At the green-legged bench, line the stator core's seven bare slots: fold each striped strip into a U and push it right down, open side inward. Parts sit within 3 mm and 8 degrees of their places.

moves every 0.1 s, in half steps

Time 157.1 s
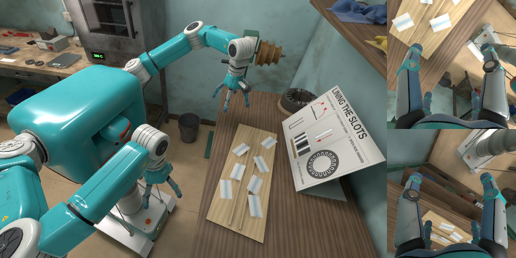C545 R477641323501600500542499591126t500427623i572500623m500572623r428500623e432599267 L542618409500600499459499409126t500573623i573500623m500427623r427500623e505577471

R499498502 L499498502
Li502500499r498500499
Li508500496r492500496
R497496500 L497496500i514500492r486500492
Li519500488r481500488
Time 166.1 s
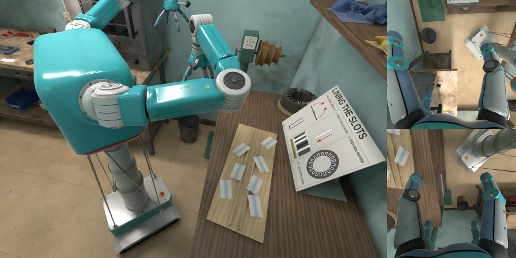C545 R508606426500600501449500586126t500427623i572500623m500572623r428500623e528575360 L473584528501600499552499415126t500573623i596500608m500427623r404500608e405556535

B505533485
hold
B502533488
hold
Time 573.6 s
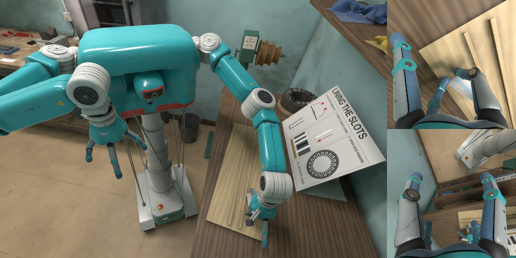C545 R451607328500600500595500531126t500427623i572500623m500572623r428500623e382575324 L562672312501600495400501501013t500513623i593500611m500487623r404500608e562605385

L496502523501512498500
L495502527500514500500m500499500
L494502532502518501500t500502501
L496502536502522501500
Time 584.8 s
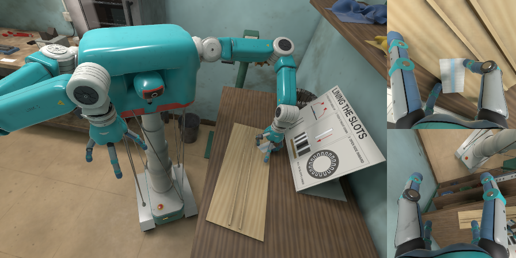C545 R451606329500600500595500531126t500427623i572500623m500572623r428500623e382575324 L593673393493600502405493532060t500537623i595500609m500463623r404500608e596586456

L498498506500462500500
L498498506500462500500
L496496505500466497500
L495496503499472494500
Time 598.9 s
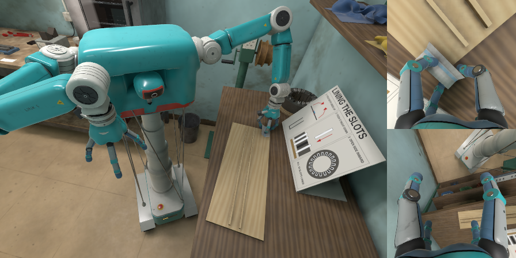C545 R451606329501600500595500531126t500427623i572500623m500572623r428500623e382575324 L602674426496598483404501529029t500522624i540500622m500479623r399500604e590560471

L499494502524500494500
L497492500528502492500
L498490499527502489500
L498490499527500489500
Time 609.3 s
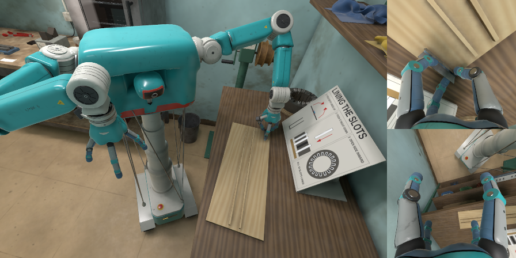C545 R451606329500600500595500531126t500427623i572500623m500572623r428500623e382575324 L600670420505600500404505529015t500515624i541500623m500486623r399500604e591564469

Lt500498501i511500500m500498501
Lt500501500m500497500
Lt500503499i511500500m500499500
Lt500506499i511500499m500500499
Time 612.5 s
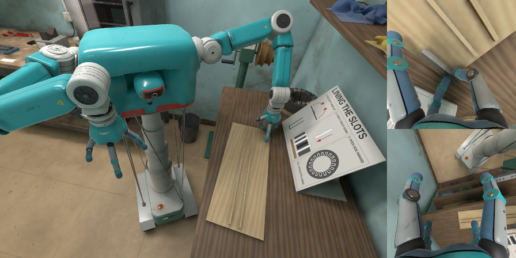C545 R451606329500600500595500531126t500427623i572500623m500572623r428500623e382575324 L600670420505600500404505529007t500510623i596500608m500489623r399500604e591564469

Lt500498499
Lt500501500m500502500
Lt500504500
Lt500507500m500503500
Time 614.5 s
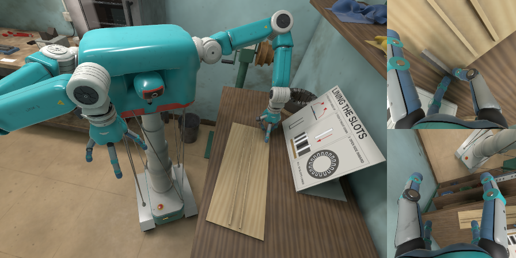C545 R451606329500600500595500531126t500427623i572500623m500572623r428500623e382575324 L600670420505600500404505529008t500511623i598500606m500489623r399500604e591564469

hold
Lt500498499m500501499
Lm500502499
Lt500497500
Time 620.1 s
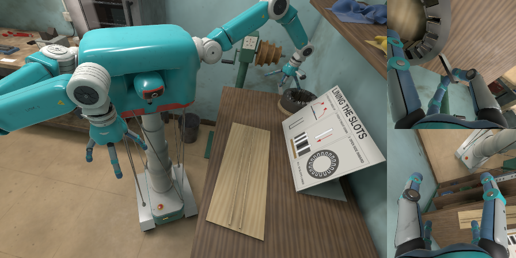C545 R451606329500600500595500531126t500427623i572500623m500572623r428500623e382575324 L631644486485599506464500407008t500511624i598500606m500489624r399500604e582546475

L514490496494500485500
L515490494494500485500
L515492494494500485500
L515494494494500485500
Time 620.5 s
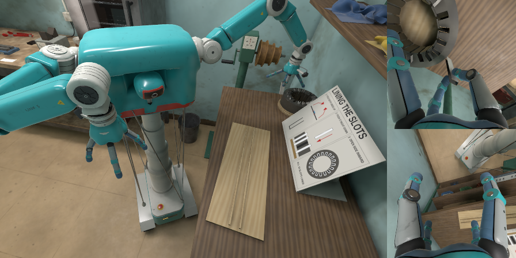C545 R451606329500600500595500531126t500427623i572500623m500572623r428500623e382575324 L635642485497600501464500407008t500510624i598500606m500489624r399500604e580544476

L514492496495500488500
L507484498
L500480500
hold
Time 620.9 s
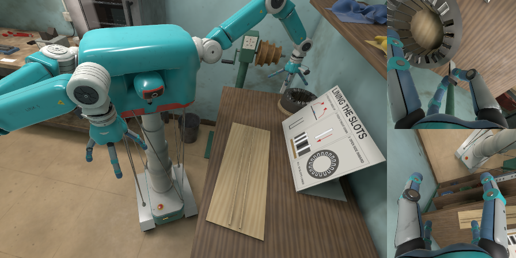C545 R451606329500600500595500531126t500427623i572500623m500572623r428500623e382575324 L637639484503600499464500407008t500510624i598500606m500489623r399500604e578542477

hold
hold
hold
hold
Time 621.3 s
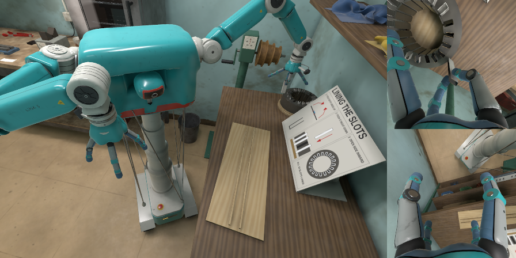C545 R451606329500600500595500531126t500427623i572500623m500572623r428500623e382575324 L637639484503600499464500407008t500510624i598500606m500489623r399500604e578542477

hold
hold
hold
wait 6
L499480502
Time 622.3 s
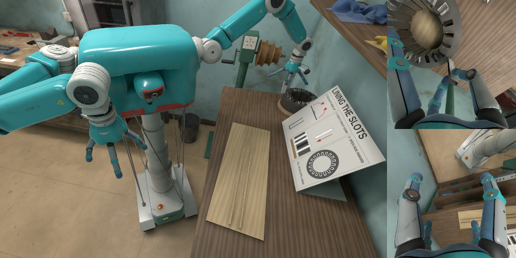C545 R451606329500600500595500531126t500427623i572500623m500572623r428500623e382575324 L637639484502600499464500407008t500510624i598500606m500489623r399500604e578542477

L502464501500502500500
L509466502502514504500
L516478503505526509500
L526492503505530512500
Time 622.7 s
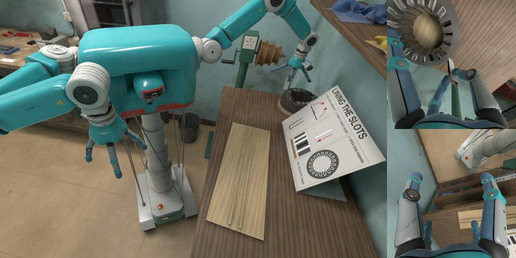C545 R451606329501600500595500531126t500427623i572500623m500572623r428500623e382575324 L639633484498600501452500412008t500510624i598500606m500489623r399500604e578541477

L530500501507530514500
L533502501508530512500
L532502503509532510500
L532504503509532510500
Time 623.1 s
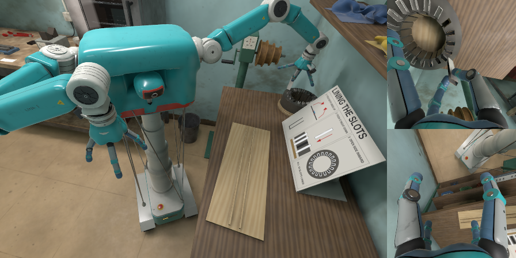C545 R451606329501600500595500531126t500427623i572500623m500572623r428500623e382575324 L645634485491599508435500424008t500510624i598500606m500489623r399500604e584550475

L533504501509530510500
L531504500511530509500
L531504500509532508500
L530504501509532508500
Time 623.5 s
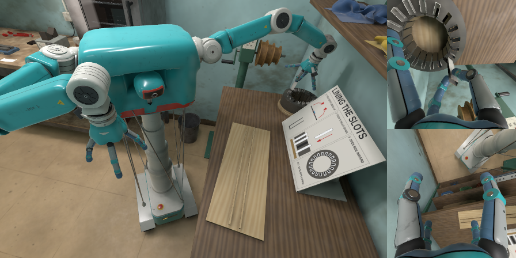C545 R451606329501600500595500531126t500427623i572500623m500572623r428500623e382575324 L652635485487598517420500441008t500510624i598500606m500489623r399500604e589560472

L530504501511528506500
L519502503507518504500
hold
hold
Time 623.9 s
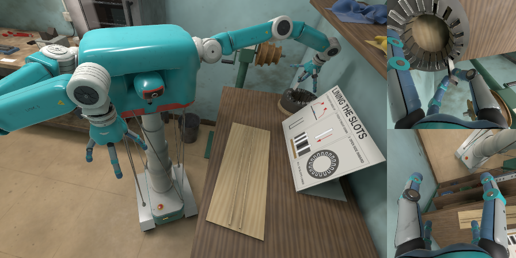C545 R451606329500600500595500531126t500427623i572500623m500572623r428500623e382575324 L655636485487596524412500452008t500510624i598500606m500489623r399500604e592567470

hold
hold
hold
L478496492496490499500
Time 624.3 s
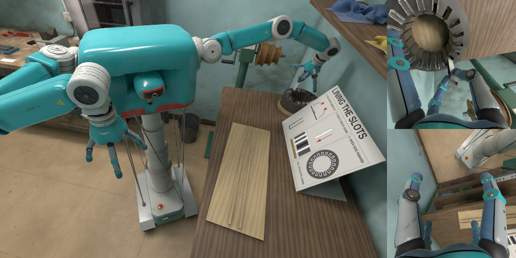C545 R451606329500600500595500531126t500427623i572500623m500572623r428500623e382575324 L655636485487596524413500451008t500510624i598500606m500489623r399500604e592567470

L456494484490480500500
L441492480487474500500
L438492477486474498500
L440492476486472498500
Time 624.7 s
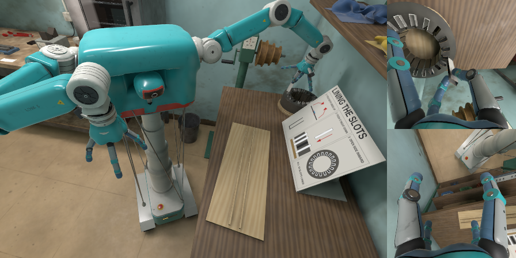C545 R451606329500600500595500531126t500427623i572500623m500572623r428500623e382575324 L643635480485598512423496437008t500510624i598500606m500489623r399500604e586554474

L441492477486472498500
L445494478487476497500
L453494482488480498500
L472494490493488499500
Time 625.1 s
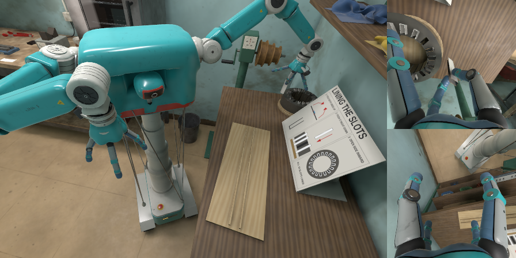C545 R451606329500600500595500531126t500427623i572500623m500572623r428500623e382575324 L633634476485599502433491426008t500510624i598500606m500489623r399500604e579543476

hold
hold
hold
hold
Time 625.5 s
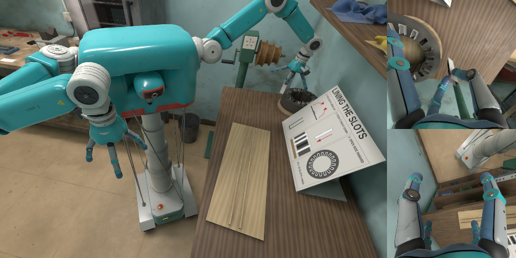C545 R451606329500600500595500531126t500427623i572500623m500572623r428500623e382575324 L632634475485599500435491425008t500510624i598500606m500489623r399500604e579542476

L499498502t500498500
hold
Lt500497499
Lt500497499m500502499
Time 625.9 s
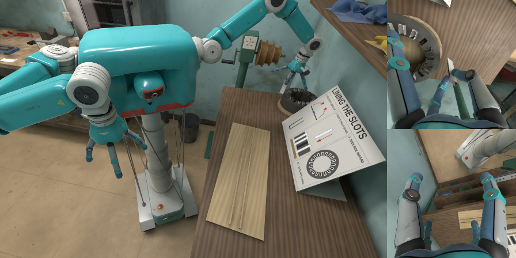C545 R451606329500600500595500531126t500427623i572500623m500572623r428500623e382575324 L632634475485599500435491425006t500508623i598500606m500489623r399500604e579542476

Lt500497499
Lt500498499m500503499
hold
Lt500501499m500502499
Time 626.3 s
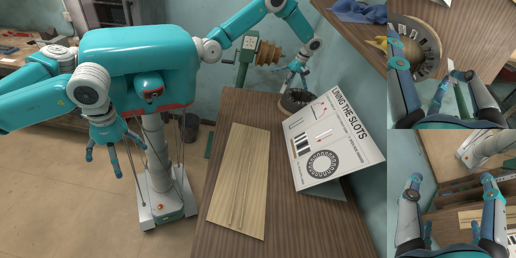C545 R451606329500600500595500531126t500427623i572500623m500572623r428500623e382575324 L632634475485599500435491425002t500507623i598500606m500491623r399500604e579542476

Lt500503500m500501499
Lt500504501m500499500
hold
Lt500500501
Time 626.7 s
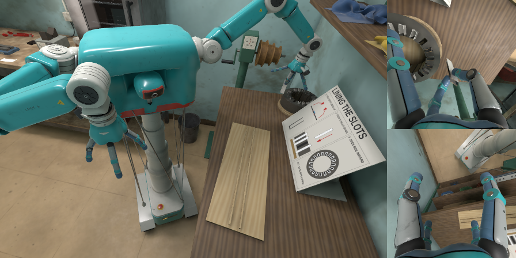C545 R451606329500600500595500531126t500427623i572500623m500572623r428500623e382575324 L632634475485599500435491425007t500511623i598500606m500490623r399500604e579542476

Lt500498500
hold
Lt500498499
Lt500497499m500500501
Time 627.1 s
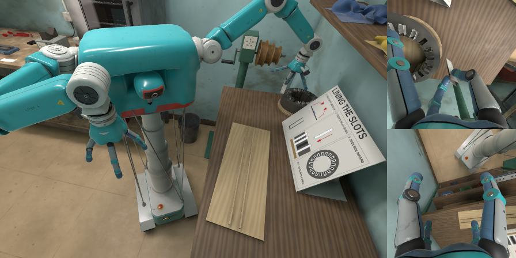C545 R451606329500600500595500531126t500427623i572500623m500572623r428500623e382575324 L632634475485599500435491425006t500509623i598500606m500490623r399500604e579542476

Lt500497499
Lt500497499
Lm500502499
Lt500501500
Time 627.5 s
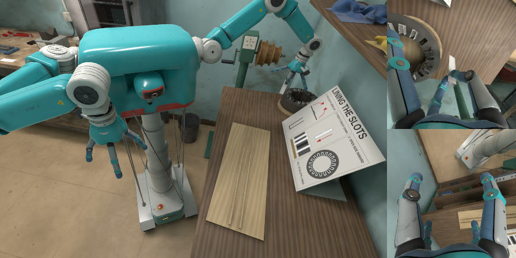C545 R451606329500600500595500531126t500427623i572500623m500572623r428500623e382575324 L632634475485599500435491425004t500506623i598500606m500489624r399500604e579542476

Lt500503501m500502498
Lt500504501
Lt500501500m500500499
Lm500499500
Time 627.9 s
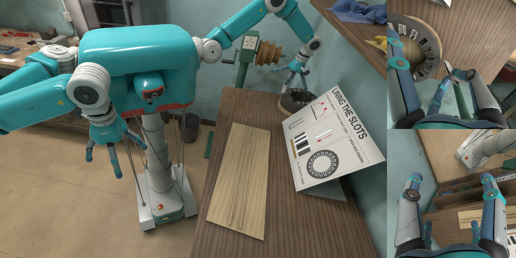C545 R451606329500600500595500531126t500427623i572500623m500572623r428500623e382575324 L632634475485599500435491425006t500510623i598500606m500490622r399500604e579542476

Lm500499501
Lt500499500
hold
hold
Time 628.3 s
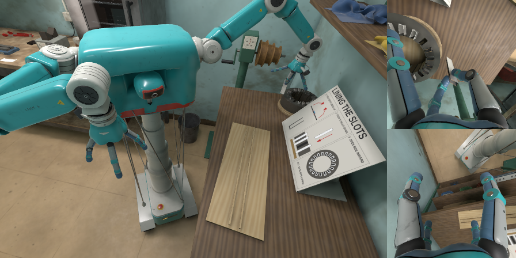C545 R451606329500600500595500531126t500427623i572500623m500572623r428500623e382575324 L632634475485599500435491425007t500509623i598500606m500489624r399500604e579542476

L521500509504508501500
L540502518510520503500
L551504519513526503500
L556504520513526503500
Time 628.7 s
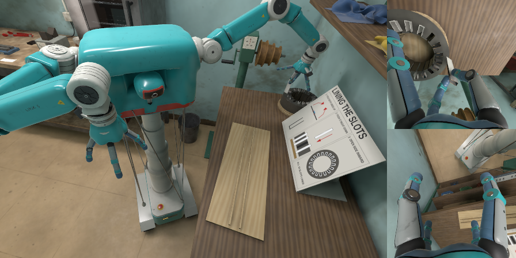C545 R451606329500600500595500531126t500427623i572500623m500572623r428500623e382575324 L641634479484598510425494434007t500509623i598500606m500489624r399500604e583548475

L556502523514526502500
L553502523514528502500
L550502521513526500500
L541502516510520500500
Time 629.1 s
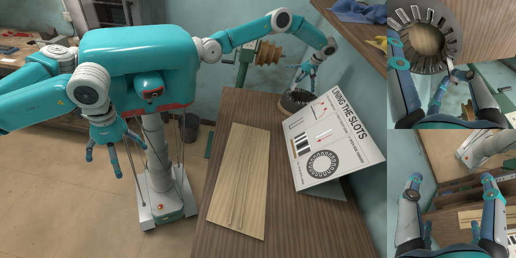C545 R451606329501600500595500531126t500427623i572500623m500572623r428500623e382575324 L651635483486597521415499448007t500509623i598500606m500489624r399500604e589560472

L524500509506512499500
hold
hold
hold
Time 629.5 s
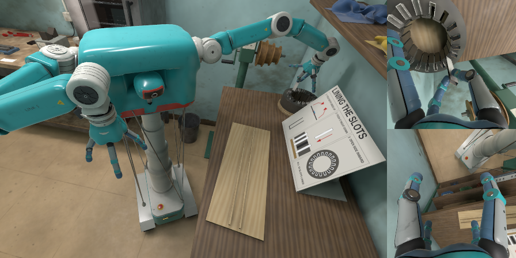C545 R451606329501600500595500531126t500427623i572500623m500572623r428500623e382575324 L654635484487596524412500452007t500509623i598500606m500489624r399500604e591564471

hold
L502502504507500504500
L502506507515500507500
L503508505518500510500
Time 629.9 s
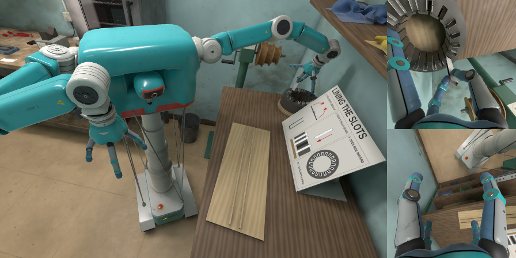C545 R451606329501600500595500531126t500427623i572500623m500572623r428500623e382575324 L654637485484594531412500452007t500509623i598500606m500489624r399500604e592567470

L503506505516500508500
L500508503511500506500
L499508502
L500508500
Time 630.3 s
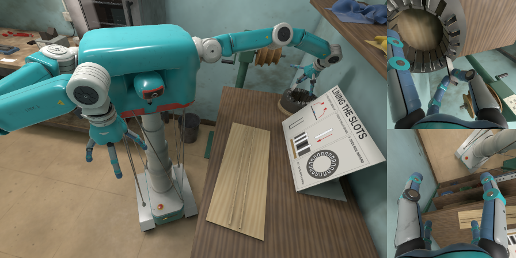C545 R451606329500600500595500531126t500427623i572500623m500572623r428500623e382575324 L654639486480591537412500452007t500509623i598500606m500489624r399500604e594574467

L500504503
L499502502
hold
hold
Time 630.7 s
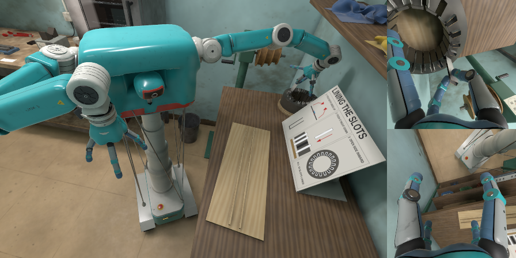C545 R451606329500600500595500531126t500427623i572500623m500572623r428500623e382575324 L654639486480591537412500452007t500509623i598500606m500489624r399500604e594574467

hold
hold
L500500503
L500500503498498499500
L500500503500492497500
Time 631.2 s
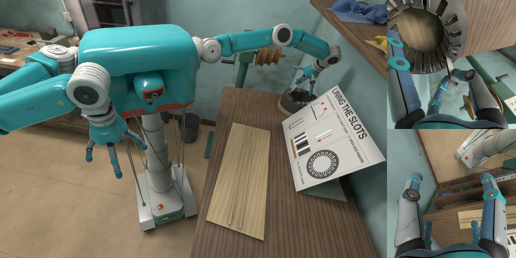C545 R451606329500600500595500531126t500427623i572500623m500572623r428500623e382575324 L654640486480591536413500451007t500509623i598500606m500489624r399500604e594574467

L500498503500488497500
L500500500500488497500
L501498498500488497500
hold
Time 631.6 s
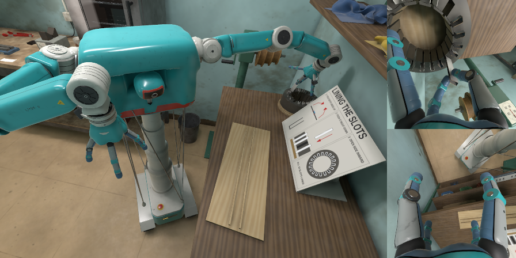C545 R451606329500600500595500531126t500427623i572500623m500572623r428500623e382575324 L654640486479592534418502443007t500509623i598500606m500489624r399500604e594576466

L503498500
L501498498
L503498497
L501498498
